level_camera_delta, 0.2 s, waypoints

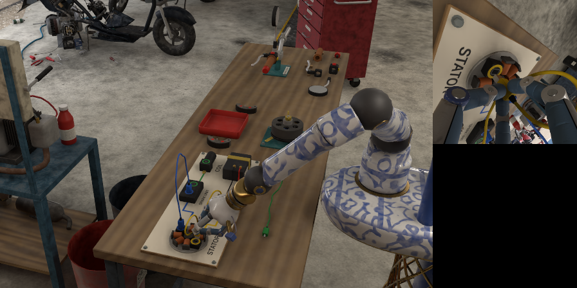R -41 934 1097, -60 78 16, -75 -62 22, 7, tips 0 -7 142, 13 5 144, -13 4 145. Base. Camera 1857, 0 51 86, 100 0 0

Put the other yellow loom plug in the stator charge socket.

R499501500501498500503t500503499i470494480m532491477 B500500500
